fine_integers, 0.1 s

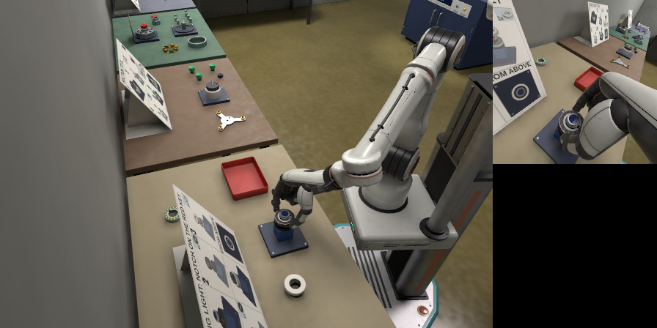R 439 201 108, 26 18 -95, 56 -83 0, 31, tips 22 30 176, 21 104 178, 9 62 95, -14 57 85, -30 57 77. Base. Camera 553 853 904, 0 -74 -67, -100 2 -2
43929,20057,10767,-28766,-8841,-4716,3134,2220,3032,17619,2149,10396,17783,896,6196,9508,-1397,5698,8522,-2979,5705,7666,0,0,0

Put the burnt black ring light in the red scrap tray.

43892,20058,12617,-28760,-8847,-4726,1663,2258,3998,17439,2270,9227,17578,896,6196,9108,-1397,5798,8122,-2958,5776,7441,-9,-8,0
